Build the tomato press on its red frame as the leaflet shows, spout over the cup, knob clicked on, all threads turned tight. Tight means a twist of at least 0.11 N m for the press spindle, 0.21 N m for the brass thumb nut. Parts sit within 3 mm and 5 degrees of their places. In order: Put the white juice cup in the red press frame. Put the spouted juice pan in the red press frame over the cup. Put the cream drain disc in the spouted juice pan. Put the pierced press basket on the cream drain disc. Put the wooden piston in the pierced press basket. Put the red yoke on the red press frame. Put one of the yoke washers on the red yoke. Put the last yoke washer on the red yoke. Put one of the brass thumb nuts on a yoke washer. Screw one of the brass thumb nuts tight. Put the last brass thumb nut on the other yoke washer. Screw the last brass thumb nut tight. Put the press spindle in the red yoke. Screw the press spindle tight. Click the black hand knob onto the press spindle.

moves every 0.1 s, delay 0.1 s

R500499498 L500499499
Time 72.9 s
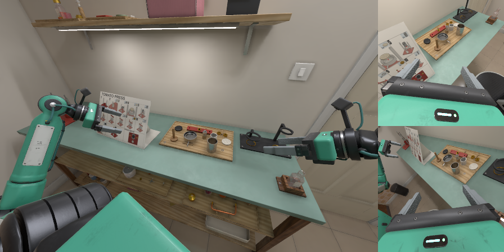C536 R566570322441558556578524557110e631609241 L421583372571558539536516408110e368614284

R500497498 L500496499
R500490499e500491500 L500490498e500491501
R501482499e500483500 L501481498e500482500
R501475498e500477501 L501474498e499476501
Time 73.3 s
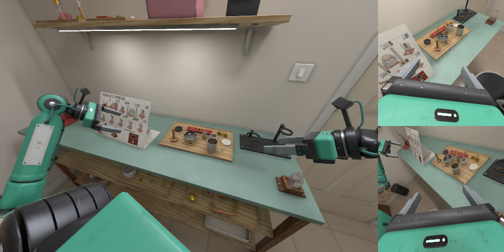C536 R566569322441558556578525557110e631609241 L421583372571558539536516408110e368614284

R500473498e500476503 L500472498e499476503
R500474499e500476502 L500475499e500477502
R500477499e500478500 L500477499e500477501
R500478498e500479500 L500478499e500478500
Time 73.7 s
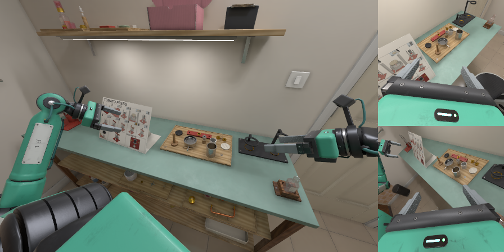C536 R566568322441558556578525557110e631608241 L421581372571558538536516408110e368613285

R500480498e499481499 L500479498e500479499
R500485498e499485497 L500485498e501483497
hold
hold
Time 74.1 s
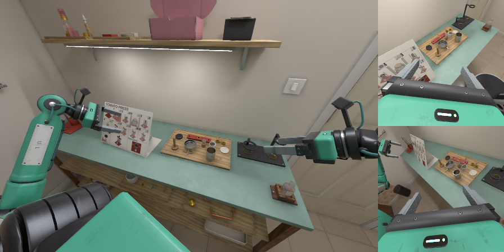C536 R566570322441558556578524557110e631609241 L420583372571558539536516408110e368614284

R501500499 L501499499
hold
hold
B502500501
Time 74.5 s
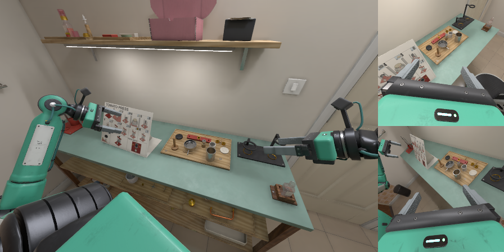C536 R566570322441558556578525557110e631609241 L421583372571558539536516408110e368614284

B511502506
B525504514
B539507521
B548509526
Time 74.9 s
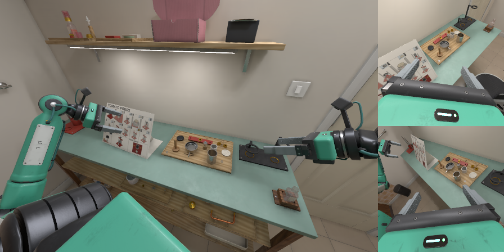C535 R567570323441558556578524557110e631609242 L421583372571558539536516408110e368614286

B551510528
B549509527
B541508523
B528505516
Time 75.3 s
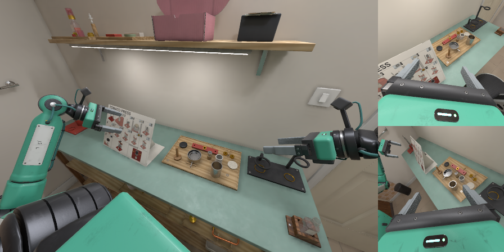C536 R566570322441558556578525557110e630609240 L420583371571559538536516408110e367614283

hold
hold
hold
hold
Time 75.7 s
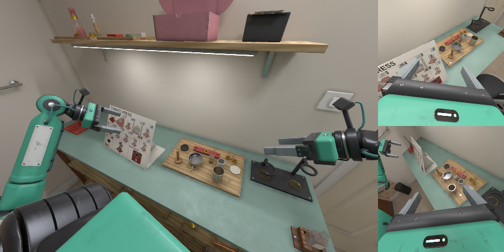C536 R566569322441558556578524557110e631609241 L420582371571558539536516408110e368614285

hold
hold
hold
hold
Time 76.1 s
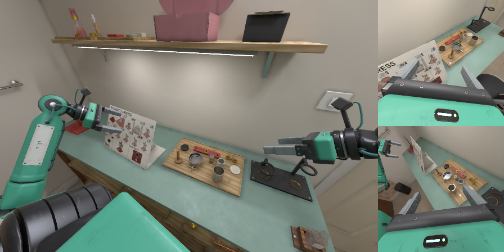C536 R566570322441558556578525557110e631609240 L421583372571559538536516408110e368614284

hold
hold
hold
L507502499
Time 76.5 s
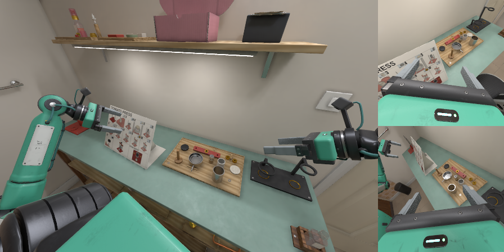C536 R566570322441558556578525557110e631609241 L421583372571558539536516408110e368614284

L516506498
L531512499
L542517500499500501500
L549520499498500503500
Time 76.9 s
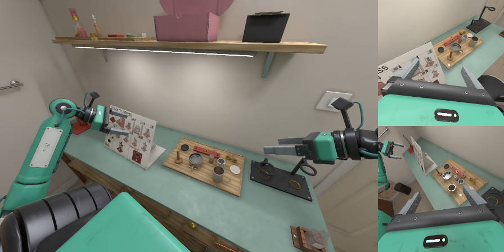C536 R566570322441558556578524557110e631609241 L432588372571559538536516408110e369615285

L552521499497499504500
L553523499496499506500
L552524499495499507500
L551523499494499508500
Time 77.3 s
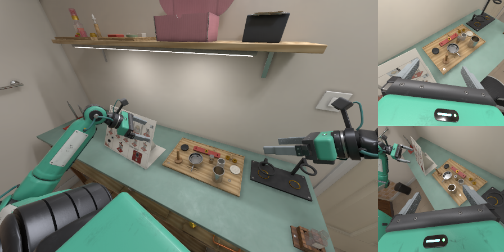C536 R566570322441558556578524557110e631609241 L454598372565567535536513408110e367608292

L552523499494499509494
L552523499493499510500e499439555
L550523498493499511488e504425560
L541519498494499509500e511425554
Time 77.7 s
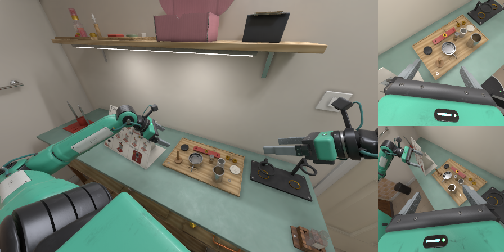C536 R566570322441558556578524557110e631609240 L476609372554579528536509407092e366585314

L530514498496499507500
L524511499496498506500e521410538
L524511499496498506486e534410538
L531514498495499507500e553418542
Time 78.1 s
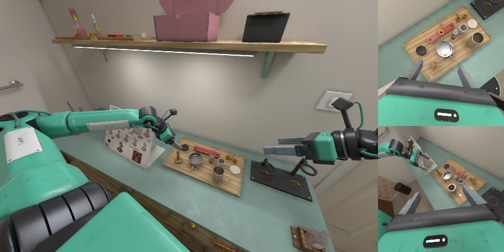C536 R566570322441558556578524557110e631609241 L487615373545586524537506407078e376550331

L539517498494499508500e568431545
L545520498494499509488e580447545
L549522498494499510500
L550523498494499510493
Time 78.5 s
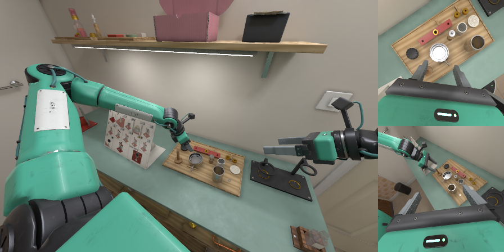C536 R566570322441558556578524557110e630609240 L504624372533593517538503408066e407526349

L552523498494499508500
L552523497495499507500
L552523498496499506500
L552523498498499504500e567517513
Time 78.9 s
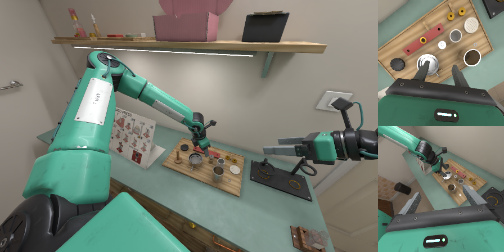C536 R566570322441558556578524557110e630609240 L526634372522597510539500408059e440525358

L543519499499499502500e548522510
L523510499e523516506
hold
hold
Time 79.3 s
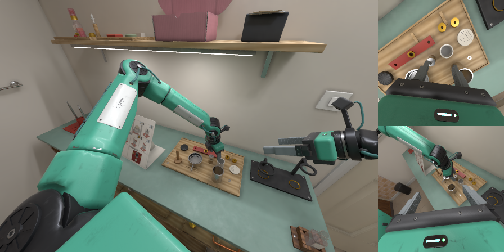C536 R566570322441558556578525557110e630609240 L537640372519598509540500408059e451530361

hold
hold
hold
L500499499
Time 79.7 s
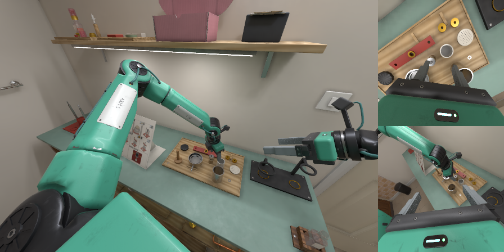C536 R566570322441558556578525557110e630609240 L537639372520598509540500408059e451530361

hold
L499498498
hold
hold
hold
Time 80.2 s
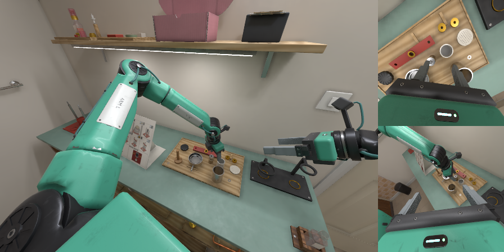C536 R566570322441558556578525557110e630609240 L537639372520598509540500408059e451530361

L496493498
L490486496
L480476492500499500500
L471469489501498499500
L463468487502495498500
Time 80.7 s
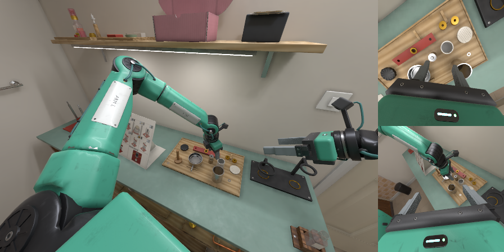C536 R566570322441558556578525557110e630609240 L531632370520598509541500409059e442524358

L458472485502492498500e452486486
L455476485502490497500e448492484
L454478485503489497500e445497482
L453478485503489496500e442501478
